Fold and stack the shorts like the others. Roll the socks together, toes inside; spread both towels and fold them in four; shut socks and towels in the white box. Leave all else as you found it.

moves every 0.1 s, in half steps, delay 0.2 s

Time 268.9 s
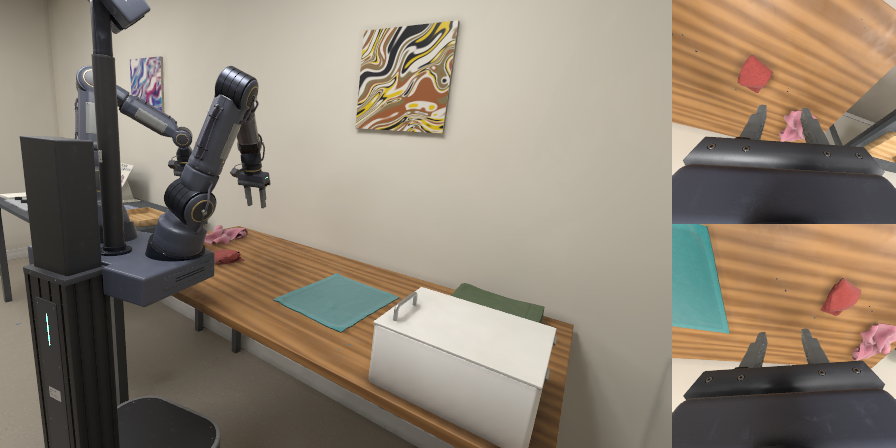C513 R423567592509597522407500538050e424473512 L353567619507597523404500529049e285472576

L500500500500502500500 B506539515
B505532513
B504522509
B503513505
hold
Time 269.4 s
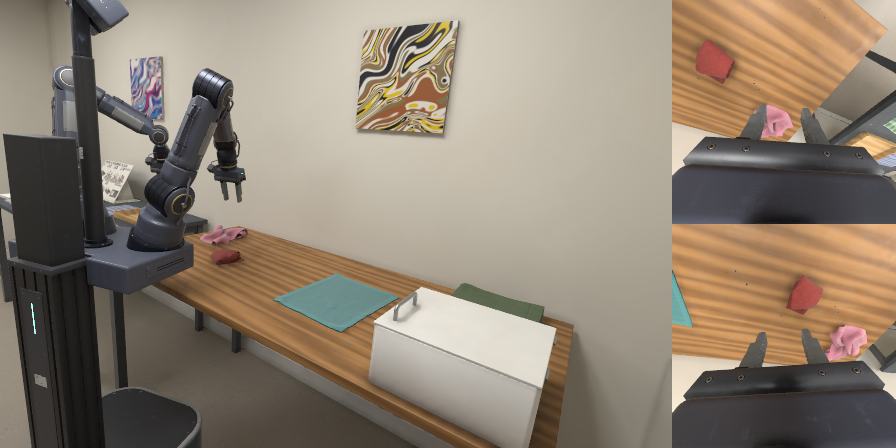C513 R399567608508597523405500532050e407473527 L327567630506597523403500524049e264472582

hold
hold
hold
hold
R488508516 L499508522502502500500
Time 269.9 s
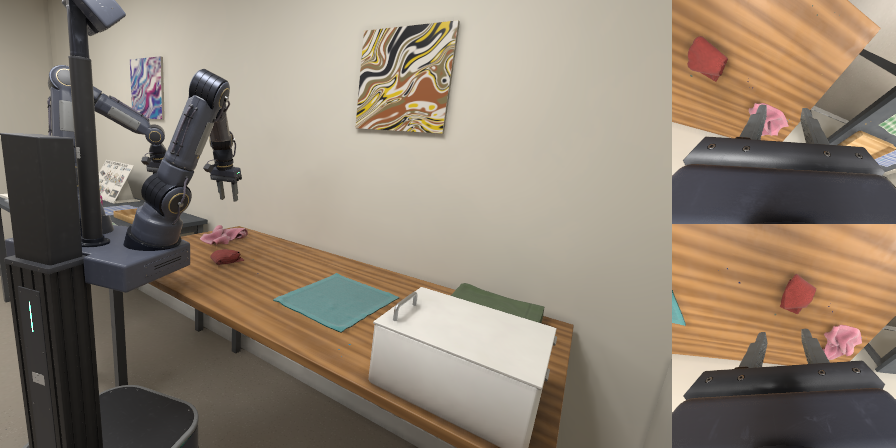C513 R398567609507597523405500532050e406473528 L326567631506597523403500524049e263472583

R476518534502498500500 L501518548504506497500
R469526551502496500500 L500526571506508497500
R464528558502496500497 L499530581506510497497
R458532562504496499500 L500532589508512497500
R455534567504494499496 L501534595510512497500
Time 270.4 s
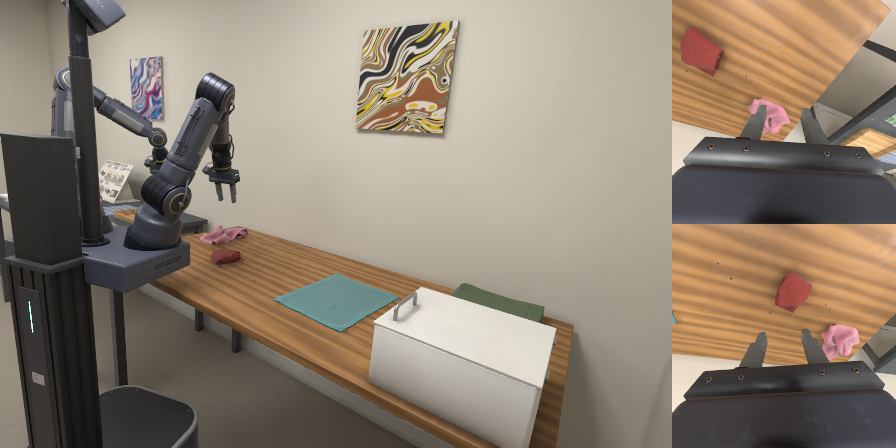C513 R393571617507597523405500530050e409476540 L326571643508596525404501528049e267474591

R453536571504494499500 L500536603510512497500
R452538575504494497500 L501538607510512497500
R450540578504494497500 L501540609510514497500
R452538575504496499500 L501538607510514497497
R454538573504496499500 L502536605510512497500
